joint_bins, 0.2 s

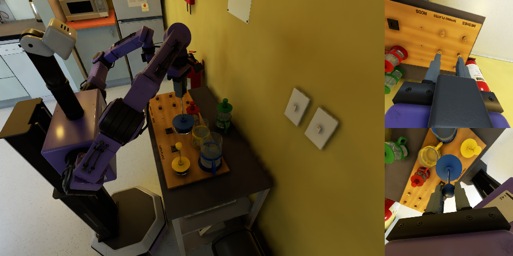R joints 144 11 68 71 98 126 54, 456 -24 370, -1 1 -100, -70 -71 0, 26. L joints 128 84 83 112 -6 -157 -78, 388 400 248, 0 0 -100, -4 100 0, 35. Torso joints 666. Base. Camera 321 -675 818, 19 69 -70, 96 -29 -3

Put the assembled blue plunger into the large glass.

128 124 109 98 117 148 85 61 128 128 128 128 128 128 128 96 128 128 128 128
